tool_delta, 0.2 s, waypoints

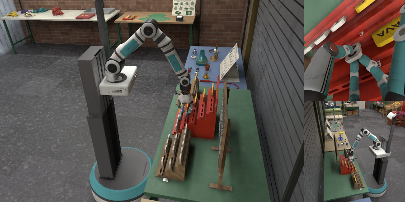R 201 1024 1465, 6 100 -2, 97 -6 -22, 19, tips 0 -18 147, 107 -35 134, 10 14 146, -10 14 147, -108 -35 133. Base. Camera 1144, -2 54 84, 100 5 0

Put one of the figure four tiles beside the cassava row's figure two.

R497500482t500499500i504499497m500500500r499500500l497499497 B500500500
